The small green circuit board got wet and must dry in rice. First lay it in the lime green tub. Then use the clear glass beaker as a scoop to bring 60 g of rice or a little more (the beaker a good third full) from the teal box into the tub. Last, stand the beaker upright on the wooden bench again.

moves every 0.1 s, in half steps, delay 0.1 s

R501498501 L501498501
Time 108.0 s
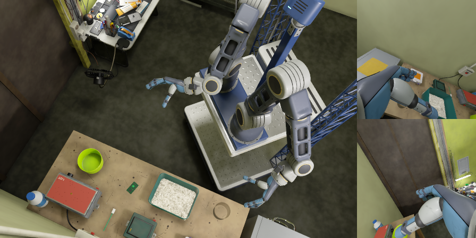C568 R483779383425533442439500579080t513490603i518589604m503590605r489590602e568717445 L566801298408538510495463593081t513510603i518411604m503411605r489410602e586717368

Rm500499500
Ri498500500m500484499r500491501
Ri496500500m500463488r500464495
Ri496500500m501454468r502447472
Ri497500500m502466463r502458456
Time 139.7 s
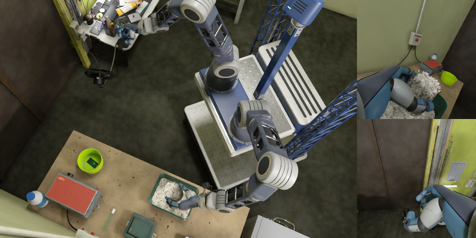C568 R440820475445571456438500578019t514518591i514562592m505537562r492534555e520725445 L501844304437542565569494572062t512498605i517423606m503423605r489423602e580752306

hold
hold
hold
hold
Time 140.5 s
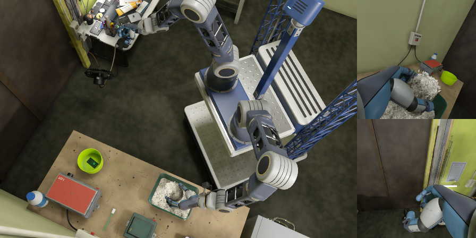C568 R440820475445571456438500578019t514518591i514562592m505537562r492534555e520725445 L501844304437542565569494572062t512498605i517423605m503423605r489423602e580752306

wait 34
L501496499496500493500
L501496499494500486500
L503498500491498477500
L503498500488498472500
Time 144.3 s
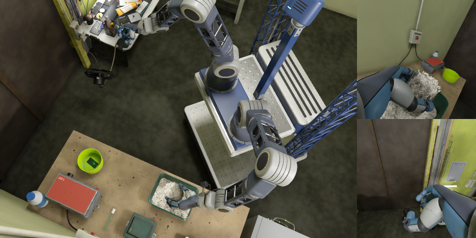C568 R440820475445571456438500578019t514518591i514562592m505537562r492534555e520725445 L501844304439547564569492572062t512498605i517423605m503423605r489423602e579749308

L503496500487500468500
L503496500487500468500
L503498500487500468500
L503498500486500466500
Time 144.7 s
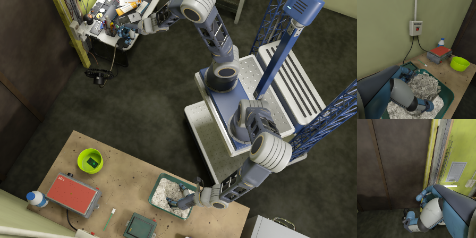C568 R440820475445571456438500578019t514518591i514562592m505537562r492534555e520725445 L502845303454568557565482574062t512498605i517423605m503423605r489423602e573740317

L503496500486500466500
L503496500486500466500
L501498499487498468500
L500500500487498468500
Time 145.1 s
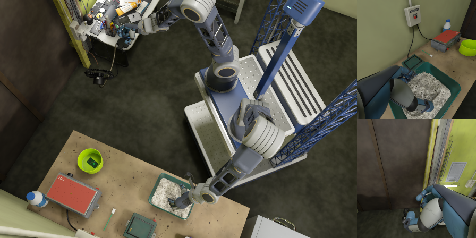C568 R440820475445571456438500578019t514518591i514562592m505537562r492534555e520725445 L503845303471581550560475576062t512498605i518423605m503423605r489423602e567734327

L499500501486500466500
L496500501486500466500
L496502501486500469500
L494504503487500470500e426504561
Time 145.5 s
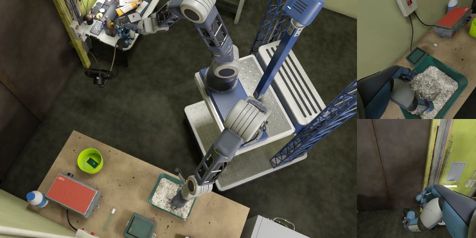C568 R440820475445571456438500578019t514518591i514562592m505537562r492534555e520725445 L503846303492591541553469579062t512498605i518423605m503423605r489423602e553730339

L496502504488500475500
L496498504490500479500
L496498504493500485500
L497498503494500489500
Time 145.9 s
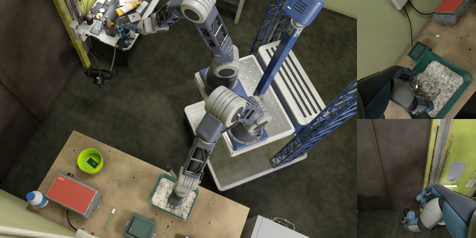C568 R440820475445571456438500578019t514518591i514562592m505537562r492534555e520725445 L502847303510594533547467582062t512498605i518423605m503423605r489423602e539731351

L500498500
L500496500500500497500
hold
hold
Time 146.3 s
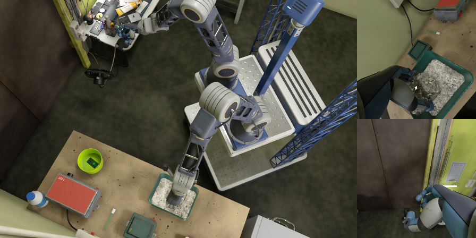C568 R440820475445571456438500578019t514518591i514562592m505537562r492534555e520725445 L502847303515594531545466583062t513498605i518423605m503423605r489423602e535732355

hold
hold
hold
hold
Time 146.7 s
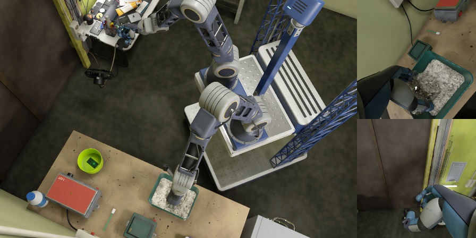C568 R440820475445571456438500578019t514518591i514562592m505537562r492534555e520725445 L502847303515594531545466583062t513498605i518423605m503423605r489423602e535733355

hold
hold
hold
hold
hold
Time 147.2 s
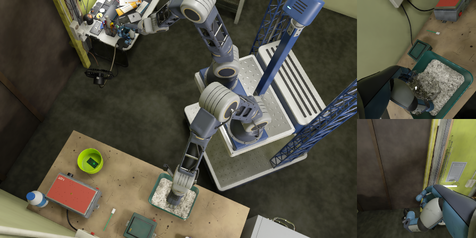C568 R440820475445571456438500578019t514518591i514562592m505537562r492534555e520725445 L502847303515594531545466583062t513498605i518423605m503423605r489423602e535733355

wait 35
L503496500501500507500
L504494499506500514500
L508490497510500524500
L508488497513500530500e573486440
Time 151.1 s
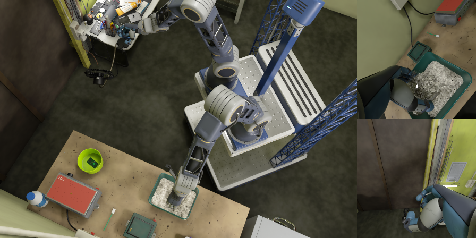C568 R440820475445571456438500578019t514518591i514562592m505537562r492534555e520725445 L502846303510594533546467582062t513498605i518423605m503423605r489423602e539731352

L508486497514500534500e570492443
L500486500514500534500e569500444
L477484506513504532500e558508447
L449482512510510530500e531514454
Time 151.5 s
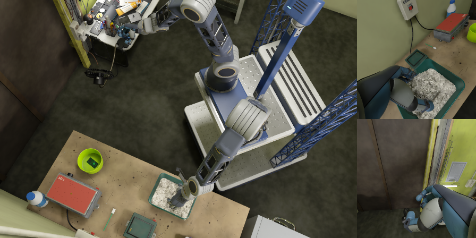C568 R440821475445571456438500578019t514518591i514562592m505537562r492534555e520725445 L501844303486589543555471578062t513498605i518423605m503423605r489423602e554730339

L422484519506516523500e496518470
L407486526503518514500e470520485
L400486528500518511500
L401486526499518510500
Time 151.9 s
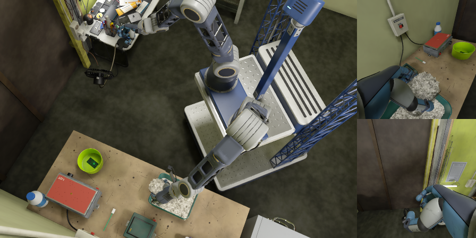C568 R440821475445571456438500578019t514518591i514562592m505537562r492534555e520725445 L483841308479584549568476569062t513498605i518423605m503423605r489423602e555733332

L400488528499518510500
L400488528499518510500
L400494525500518511500
L401502526500518511500
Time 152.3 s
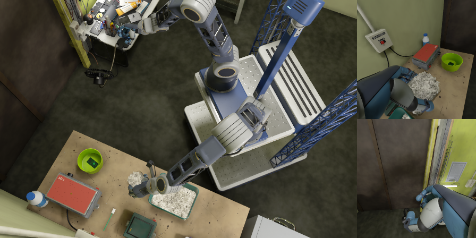C568 R440820475445571456438500578019t514518591i514562592m505537562r492534555e520725445 L461839314480583552579482559062t513498605i518423605m503423605r489423602e544738331

L404516526499518510500
L405528525499518510500
L407536523500518511500
L408538525500518511500
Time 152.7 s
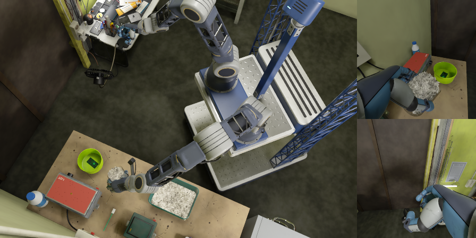C568 R440820475445571456438500578019t514518591i514562592m505537562r492534555e520725445 L442843319481582554586487549062t513498605i518423605m503423605r489423602e531749329

L408540525499518510500
L410540523499516510500
L415538520499516510500
L425534519499514510500
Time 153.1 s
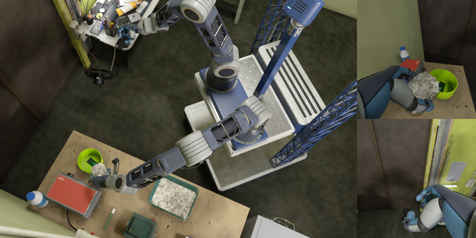C568 R440820475445571456438500578019t514518591i514562592m505537562r492534555e520725445 L419853326483581557594495535062t513498605i518423605m503423605r489423602e517767328

L444524515500510508500
L463514509500506506500
L482504504500504503500
hold
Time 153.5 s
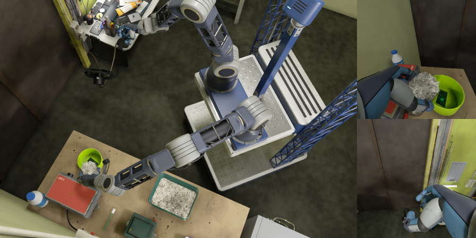C568 R440820475445571456438500578019t514518591i514562592m505537562r492534555e520725445 L408858328484580558596499528062t513498605i518423605m503423605r489423602e508782330

hold
hold
hold
hold
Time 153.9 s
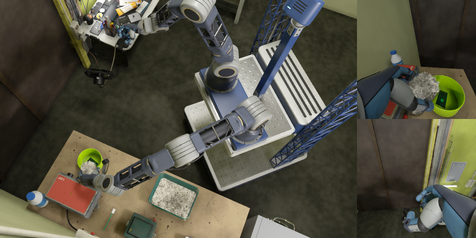C568 R440820475445571456438500578019t514518591i514562592m505537562r492534555e520725445 L408858329484580558596499527062t513498605i518423605m503423605r489423602e507783331

L501496499
hold
hold
hold
L500496503493500499500
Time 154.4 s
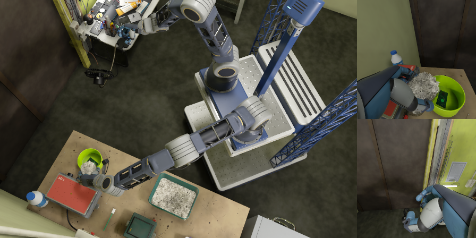C568 R440820475445571456438500578019t514518591i514562592m505537562r492534555e520725445 L408858328484580558596500527062t513498605i518423605m503423605r489423602e508783331

L500496506484500496500
L500496508476500493500
L500498508472500492500
L499498510467500490500
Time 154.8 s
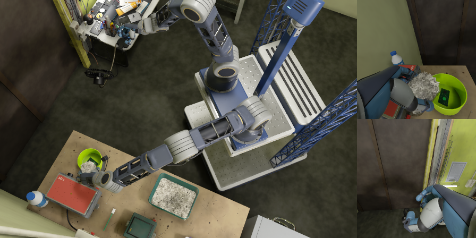C568 R440820475445571456438500578019t514518591i514562592m505537562r492534555e520725445 L408859329486586549596500527062t513498605i518423605m503423605r489423602e506780335

L500500511465500490500
L499496513465500490500
L499496513466500489500
L497496514466500489500
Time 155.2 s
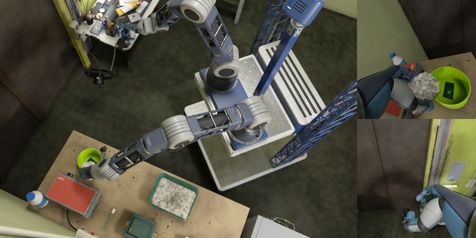C568 R440820475445571456438500578019t514518591i514562592m505537562r492534555e520725445 L407859330492595529596500527062t513498605i518423605m503423605r489423602e502774347

L497496514465500490500
L496494516465500490500
L497496517466500489500
L497496517466500489500
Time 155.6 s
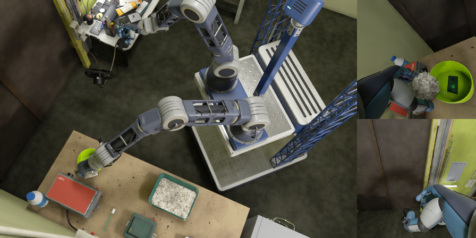C568 R440820475445571456438500578019t514518591i514562592m505537562r492534555e520725445 L407859332499600504596500527062t513498605i518423605m503423605r489424602e498773365

L496496516465500490500
L497496517465500490500
L497496517465500490500
L497496517465500490500
